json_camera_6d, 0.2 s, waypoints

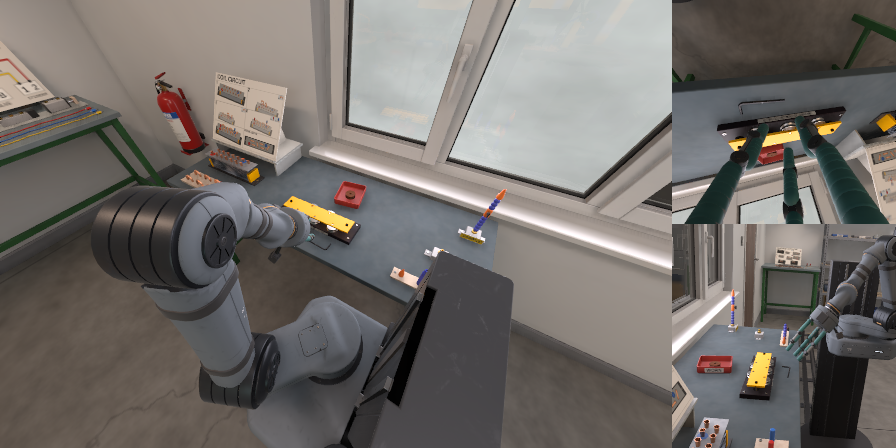R -103 17 745, 11 4 99, -96 25 9, 49. Base. Head -59 49. Camera 669, 0 -66 -75
{"arm": {"position": [-0.103, 0.017, 0.745], "rotation": [0.241, 0.968, -0.069, -0.965, 0.247, 0.092], "gripper": 0.049}, "base": [0.000, 0.000, 0.000], "head": [-1.031, 0.854]}

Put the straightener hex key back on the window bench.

{"arm": {"position": [-0.105, -0.020, 0.700], "rotation": [0.304, 0.950, 0.066, -0.936, 0.285, 0.205], "gripper": 0.100}, "base": [-0.001, 0.000, 0.000], "head": [-1.024, 0.856]}
